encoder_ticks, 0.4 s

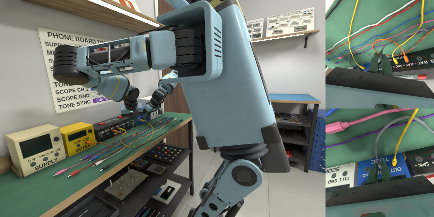R joints 109 30 -126 105 -146 57 -75, 544 -158 847, 61 0 -79, 0 100 -1, 11. L joints 106 32 -113 114 57 -51 53, 455 63 882, 31 -30 -90, 68 73 0, 11. Torso joints 468. Base. Camera -157 659 1143, 54 -81 -22, -84 -54 -6
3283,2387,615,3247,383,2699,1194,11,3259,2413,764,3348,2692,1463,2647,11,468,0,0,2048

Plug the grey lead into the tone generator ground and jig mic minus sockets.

3280,2383,619,3224,366,2690,1196,0,3237,2356,796,3302,2651,1369,2851,0,467,0,0,2048
